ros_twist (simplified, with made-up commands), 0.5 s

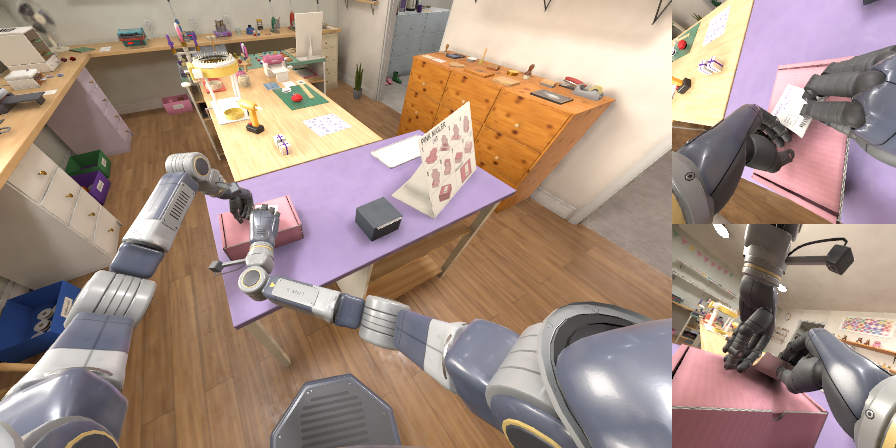R 614 135 915, 84 3 -55, 55 -15 82, 0, tips 16 45 122, 23 54 125, 4 55 125, -13 52 121, -27 53 109. L 642 202 892, -20 12 -97, -80 55 23, 10, tips 15 -35 124, 21 -59 125, 4 -59 125, -12 -60 122, -28 -62 109. Base. Head -10 49. Camera 111 -11 1428, 64 -11 -76, -17 -99 0

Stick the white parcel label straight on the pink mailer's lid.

right_twist: {linear: {x: 0.014, y: 0.001, z: 0.043}, angular: {x: 0.00, y: 0.00, z: 0.14}}
right_gripper: {position: 0.000}
right_thumb: {thumb_x: 0.000, thumb_y: 0.000, thumb_z: 0.000}
right_index: {index_x: -0.002, index_y: 0.001, index_z: 0.002}
right_middle: {middle_x: -0.001, middle_y: -0.001, middle_z: -0.002}
right_ring: {ring_x: 0.000, ring_y: 0.000, ring_z: 0.000}
right_little: {little_x: 0.000, little_y: 0.000, little_z: 0.000}
left_twist: {linear: {x: 0.000, y: 0.000, z: 0.000}, angular: {x: 0.00, y: 0.00, z: 0.00}}
left_gripper: {position: 0.011}
left_thumb: {thumb_x: 0.000, thumb_y: 0.000, thumb_z: 0.000}
left_index: {index_x: 0.000, index_y: 0.000, index_z: 0.000}
left_middle: {middle_x: 0.000, middle_y: 0.000, middle_z: 0.000}
left_ring: {ring_x: 0.000, ring_y: 0.000, ring_z: 0.000}
left_little: {little_x: 0.000, little_y: 0.000, little_z: 0.000}
cmd_vel: {linear: {x: 0.000, y: 0.000}, angular: {z: 0.000}}
head: {pan: 0.00, tilt: 0.00}
